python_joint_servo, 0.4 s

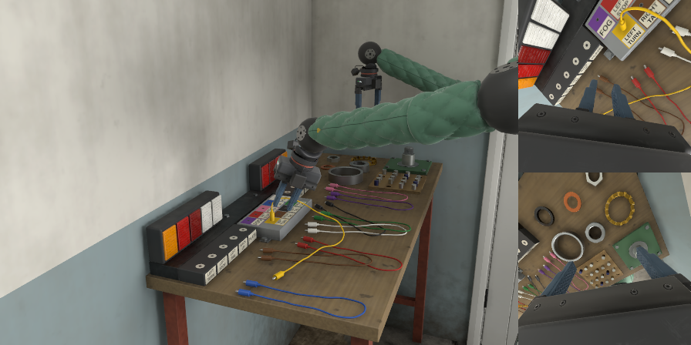R joints 50 5 -36 78 34 -116 38, 888 5 255, 0 0 -100, 0 -100 0, 110. L joints -31 75 13 103 57 -55 -23, 602 763 136, 38 17 -91, -56 -74 -37, 28. Torso joints 900. Camera -274 1626 604, 71 -64 -30, -67 -74 -3
right.servo_j([0.876, 0.094, -0.633, 1.367, 0.594, -2.024, 0.671])
right.gripper.move(0.110)
left.servo_j([-0.533, 1.317, 0.222, 1.795, 0.991, -0.965, -0.400])
left.gripper.move(0.028)
torso.move(0.900)

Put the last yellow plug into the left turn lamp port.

right.servo_j([0.874, 0.095, -0.634, 1.372, 0.594, -2.025, 0.673])
left.servo_j([-0.332, 1.364, -0.066, 1.780, 0.765, -1.306, -0.582])
